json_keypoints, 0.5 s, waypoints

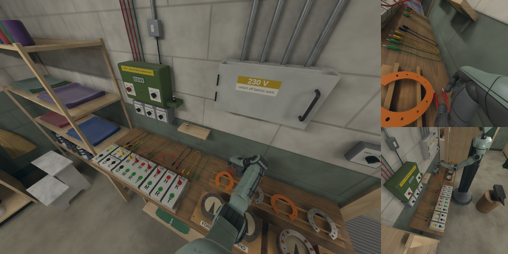R 49 -675 43, -1 -2 -100, 79 -61 0, 20, tips 22 29 129, 23 83 130, 8 52 89, -13 49 79. Base. Head -62 38. Camera 70 -77 839, 37 -70 -62, -88 -47 0
{"arm": {"points": [50.2, -673.3, 163.0, 33.5, -663.0, 43.0, 65.0, -687.5, 43.1], "thumb": [22.4, 28.8, 128.9], "index": [22.6, 83.4, 130.1], "middle": [8.3, 52.1, 89.1], "ring": [-13.2, 48.6, 79.3]}, "base": [0.0, 0.0, 0.000], "head": [-1.083, 0.664]}

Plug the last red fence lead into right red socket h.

{"arm": {"points": [58.5, -675.1, 155.1, 39.5, -662.7, 35.8, 68.7, -686.0, 34.6], "thumb": [22.4, 32.3, 127.9], "index": [23.1, 80.4, 129.1], "middle": [8.3, 52.2, 89.2]}, "base": [0.1, 0.0, 0.000]}
